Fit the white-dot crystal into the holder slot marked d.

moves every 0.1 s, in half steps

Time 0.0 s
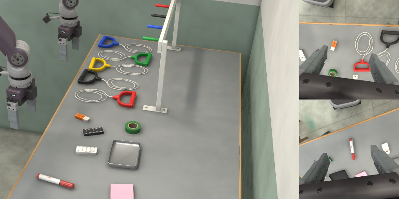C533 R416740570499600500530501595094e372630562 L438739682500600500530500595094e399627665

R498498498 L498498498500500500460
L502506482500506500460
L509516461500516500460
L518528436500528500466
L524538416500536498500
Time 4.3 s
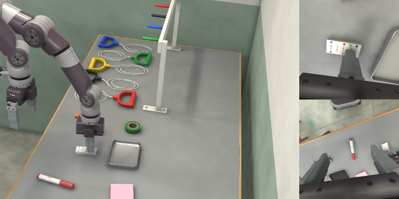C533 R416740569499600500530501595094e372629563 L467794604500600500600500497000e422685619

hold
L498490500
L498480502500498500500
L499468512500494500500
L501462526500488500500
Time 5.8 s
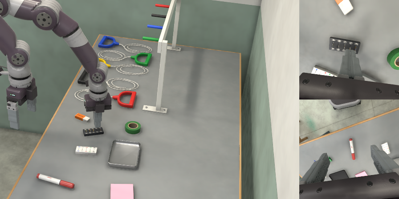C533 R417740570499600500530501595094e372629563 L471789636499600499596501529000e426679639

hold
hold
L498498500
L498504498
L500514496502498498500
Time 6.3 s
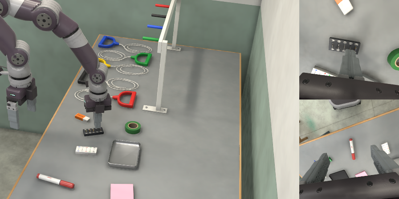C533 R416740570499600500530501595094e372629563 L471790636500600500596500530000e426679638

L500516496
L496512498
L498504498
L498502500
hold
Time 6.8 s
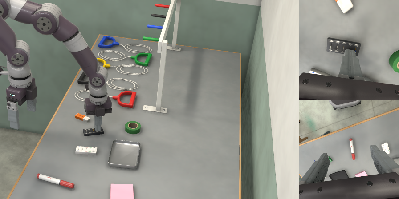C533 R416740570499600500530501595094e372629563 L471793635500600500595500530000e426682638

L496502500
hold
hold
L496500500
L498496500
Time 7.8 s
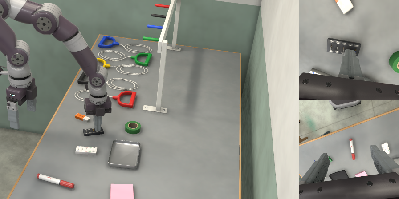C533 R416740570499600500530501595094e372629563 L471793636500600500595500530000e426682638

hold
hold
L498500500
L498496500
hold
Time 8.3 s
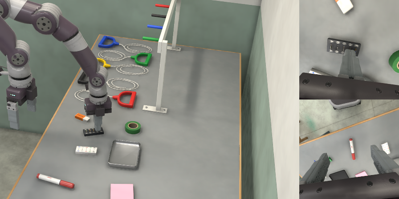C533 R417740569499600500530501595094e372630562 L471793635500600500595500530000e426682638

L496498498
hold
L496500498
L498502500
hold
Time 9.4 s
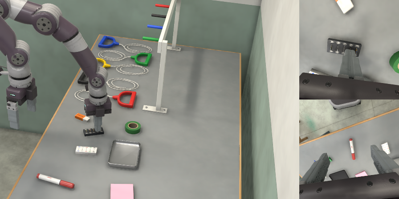C533 R416740570499600500530501595094e372629563 L471794635500600500595500530011e426683638

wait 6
L496498500
hold
hold
hold
L498482498
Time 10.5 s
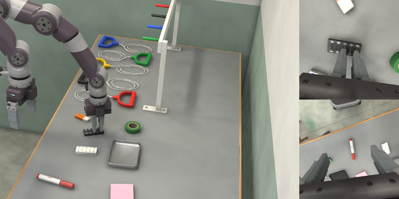C533 R416740570499600500530501595094e372629563 L471793635500600500595500530016e426683638

L494462497500500500534
L476436499
L456420501
L439422501
L433438502
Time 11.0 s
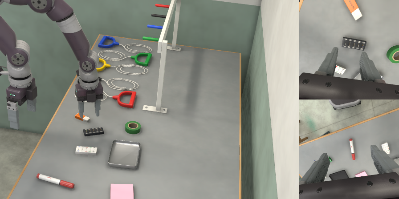C533 R416740570499600500530501595094e372629563 L461776635501600500595499530050e422663638

L456466501
L484488500
hold
hold
hold
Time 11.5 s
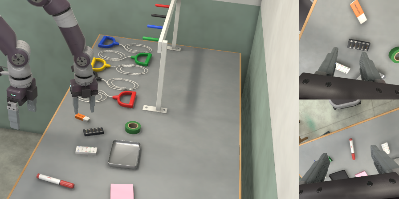C533 R417740570499600500530501595094e372630562 L458774636500600500595500530050e420657638

hold
hold
hold
hold
hold
hold
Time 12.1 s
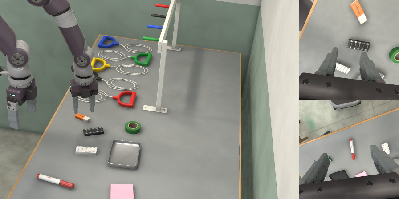C533 R417740570499600500530501595094e372629563 L458774636500600500595500530050e420657638

hold
hold
hold
hold
hold
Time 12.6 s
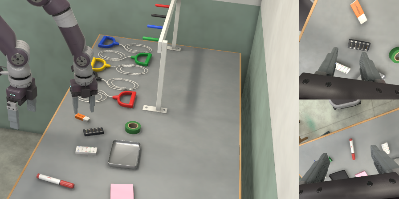C533 R416740570499600500530501595094e372629563 L458774636500600500595500530050e420657638

done
